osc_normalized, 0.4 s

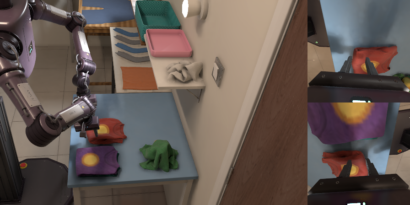R 369 -108 57, 16 22 -96, -99 4 -15, 44. L 360 15 58, 16 -22 -96, 99 3 16, 41. Base. Camera 410 -1249 1203, 17 76 -63, 99 -14 9

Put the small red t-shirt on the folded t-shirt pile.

[0.005, 0.010, -0.016, 0.000, 0.000, 0.000, 0.21, -0.001, 0.001, -0.014, 0.000, 0.000, 0.000, 0.25, 0.000, 0.000, 0.000]
